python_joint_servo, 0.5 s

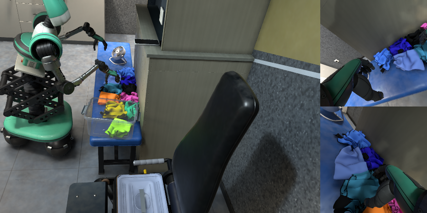R joints 36 4 -34 99 -1 -72 19, 568 10 100, 0 0 -100, 95 31 0, 71, tips 14 4 125, 21 90 125, 4 90 125, -12 91 122, -27 89 109. L joints 20 42 9 131 38 -87 20, 514 304 255, 1 0 -100, -100 2 -1, 72, tips 15 -3 125, 21 -90 125, 4 -90 125, -12 -91 122, -28 -92 108. Torso joints 69. Base. Camera 248 -1902 1300, 31 75 -59, 95 -30 11
right.servo_j([0.625, 0.065, -0.599, 1.720, -0.013, -1.249, 0.323])
right.gripper.move(0.071)
right.move_thumb(0.014, 0.004, 0.125)
right.move_index(0.021, 0.090, 0.125)
right.move_middle(0.004, 0.090, 0.125)
right.move_ring(-0.012, 0.091, 0.122)
right.move_little(-0.027, 0.089, 0.109)
left.servo_j([0.341, 0.740, 0.162, 2.293, 0.671, -1.512, 0.348])
left.gripper.move(0.072)
left.move_thumb(0.015, -0.003, 0.125)
left.move_index(0.021, -0.090, 0.125)
left.move_middle(0.004, -0.090, 0.125)
left.move_ring(-0.012, -0.091, 0.122)
left.move_little(-0.028, -0.092, 0.108)
torso.move(0.069)
base.move(0.000, 0.000, 0.000)

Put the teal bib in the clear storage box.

right.servo_j([0.706, 0.194, -0.788, 1.551, 0.045, -1.057, 0.525])
right.gripper.move(0.055)
right.move_thumb(0.015, 0.011, 0.125)
right.move_index(0.021, 0.080, 0.125)
right.move_middle(0.004, 0.080, 0.125)
right.move_ring(-0.012, 0.081, 0.122)
right.move_little(-0.027, 0.082, 0.109)
left.servo_j([0.341, 0.740, 0.163, 2.293, 0.673, -1.513, 0.348])
left.move_index(0.021, -0.091, 0.126)
left.move_ring(-0.012, -0.090, 0.122)
left.move_little(-0.027, -0.093, 0.108)
